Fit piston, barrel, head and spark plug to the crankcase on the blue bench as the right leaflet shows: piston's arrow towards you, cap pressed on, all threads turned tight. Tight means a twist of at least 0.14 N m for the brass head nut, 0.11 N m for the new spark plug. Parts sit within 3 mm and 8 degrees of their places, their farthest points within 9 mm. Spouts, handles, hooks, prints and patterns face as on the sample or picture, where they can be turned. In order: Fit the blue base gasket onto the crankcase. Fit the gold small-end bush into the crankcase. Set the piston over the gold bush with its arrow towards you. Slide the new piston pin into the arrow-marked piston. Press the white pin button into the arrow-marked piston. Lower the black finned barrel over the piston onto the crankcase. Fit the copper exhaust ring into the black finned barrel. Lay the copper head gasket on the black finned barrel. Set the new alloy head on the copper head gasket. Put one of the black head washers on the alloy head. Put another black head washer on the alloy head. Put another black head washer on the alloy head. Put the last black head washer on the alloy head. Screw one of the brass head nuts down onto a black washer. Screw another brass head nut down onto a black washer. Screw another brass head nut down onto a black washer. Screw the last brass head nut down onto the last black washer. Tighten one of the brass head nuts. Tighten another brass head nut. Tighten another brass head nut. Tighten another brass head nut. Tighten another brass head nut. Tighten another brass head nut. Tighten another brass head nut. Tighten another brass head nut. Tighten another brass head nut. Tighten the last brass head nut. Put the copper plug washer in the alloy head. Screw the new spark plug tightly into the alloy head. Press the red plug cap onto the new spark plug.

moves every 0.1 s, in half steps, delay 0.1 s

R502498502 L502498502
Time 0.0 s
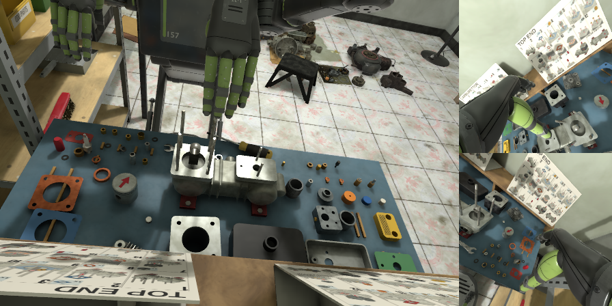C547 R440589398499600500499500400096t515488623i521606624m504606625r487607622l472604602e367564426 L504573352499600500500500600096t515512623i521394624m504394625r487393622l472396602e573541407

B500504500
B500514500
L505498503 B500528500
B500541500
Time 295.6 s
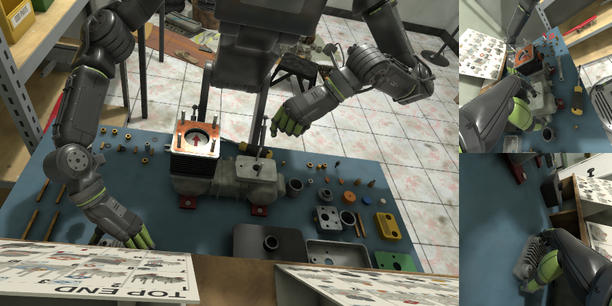C547 R469660313498587450600499493096t515490623i521607622m504604625r488604622l472602603e446591405 L555620380500600501595499531039t515490624i515416625m507457574r490460566l479461560e640598420

R503498526500504500500m500486501r500493501l500499500
R503498534r500493501
R503498538500502498500
R503498536498504498500
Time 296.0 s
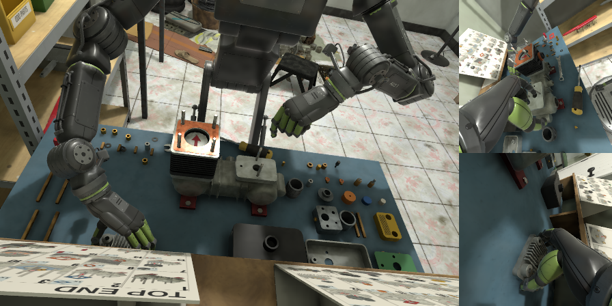C547 R469660317497587450600499491096t515490623i521607622m504604625r487604622l472601604e438592412 L555620380500600501595499531039t515490624i515416625m507457574r490460566l479461560e640598420

R503498534
R503500534500504500500e474494523
R504500532t501531502r501492502e478492521
R502500522
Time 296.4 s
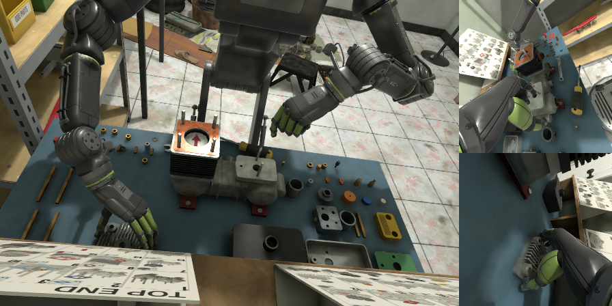C547 R469659323495586450599499489096t515490623i520608622m504605626r487604621l472601603e433592417 L555620380500600501595499531039t515490624i515416625m507457574r490460566l479461560e640598420

hold
hold
hold
Rt500522503i500487504m500487501r501494501l500499501
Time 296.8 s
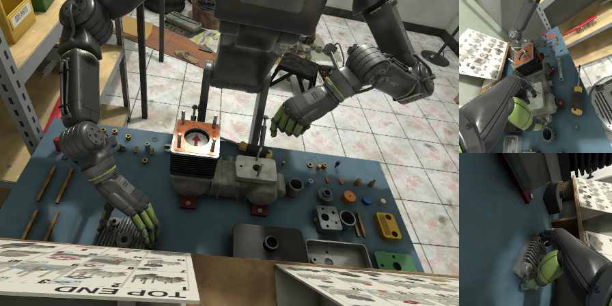C547 R470659326495586450599499488096t515491623i520608622m504606626r487604622l472601603e431591418 L555620381500600501595499531039t515490624i515416625m507457574r490460566l479461560e640597420

Rt500507502i500496502m500496501r500498501l500500501
Rt500499500i500501499m500501499r500501500l500501499
Rt500498500i500502498m500503498r500503499l500503498
Rt501498500i500504497m500505497r500505498l500506496
Rt501490495i500511493m500509495r501510495l500509495
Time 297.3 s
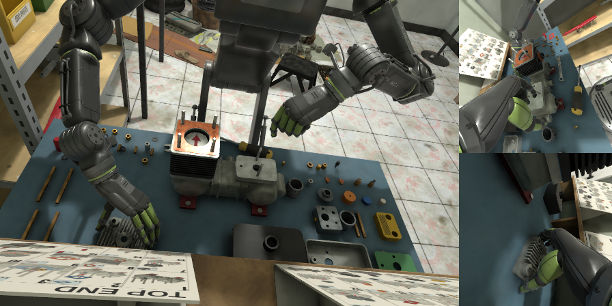C547 R469660326495586450599499488096t514486622i520611620m504608624r486607621l473601604e431591418 L555620380500600501595499531039t515490624i515416625m507457574r490460566l479461560e640597420

Rt501491494i501509495m500506497r501507496l500507496
Rt501493494i501502499m500502499r501504498
Rt500500499i500495503l499504497
Rt500502501i500494505l499504497
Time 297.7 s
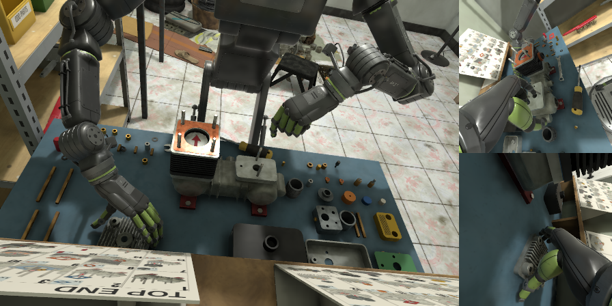C547 R469660326495587450599499488096t515476617i521620615m504615621r487615617l473608600e431591418 L555620380500600501595499531039t515490624i515416625m507457574r490460566l479461560e640597420

Rt500503501i500496503
hold
hold
R502498498508500498500
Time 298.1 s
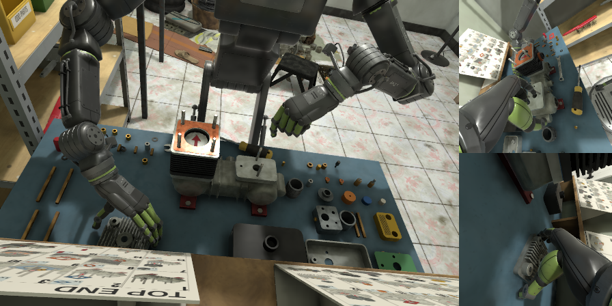C547 R470660326495586450599499488096t515480618i521613620m504614621r488615617l472612597e431591418 L555620380500600501595499531039t515490624i515416625m507457574r490460566l479461560e640597420

R500498492516500497500
R500496488522500498500
R501496485526500497500
R501496485526502497500
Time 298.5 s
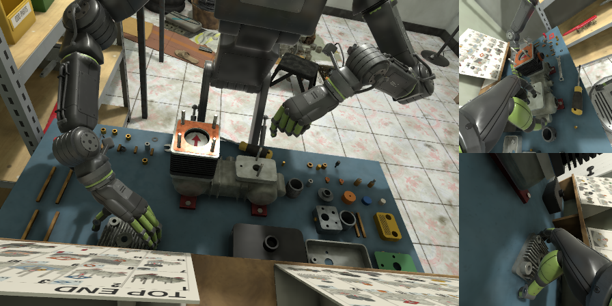C547 R469660324497591459599498488096t515480618i521613620m504614621r488615617l472612597e435590413 L555620380500600501595499531039t515490624i515416625m507457574r490460566l479461560e640597420

R502496487524502497500
R500496492518500498500
R501494496514500499500
R500496500508500498500
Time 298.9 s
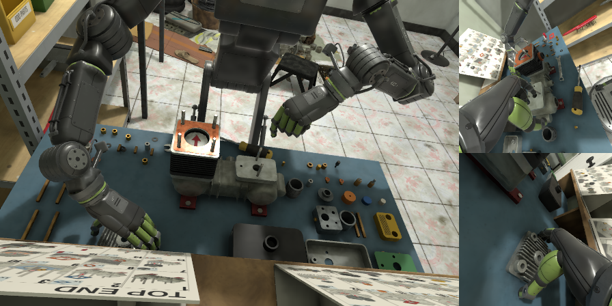C547 R470660322499597477599498488096t515480618i521613620m504614621r488615617l472612597e449587401 L555620380500600501595499531039t515490624i515416625m507457574r490460566l479461560e640597420

hold
R500496502
hold
Rt500503503i500496503m500495503r500494503l500495503
